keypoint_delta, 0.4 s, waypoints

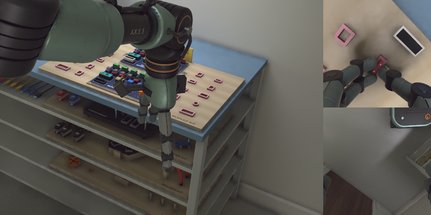R 23 515 669, 0 100 0, -27 0 96, 126, tips 0 -75 146, 12 74 147, -12 74 147. L -211 766 1576, 0 100 0, -16 0 99, 0, tips 0 9 146, 12 -9 147, -12 -7 147. Base. Camera 1584, 4 55 83, 100 -6 0

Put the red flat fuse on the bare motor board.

R500500500 L500495501499501499499501499t500472481i500523487m500522487 B500500500
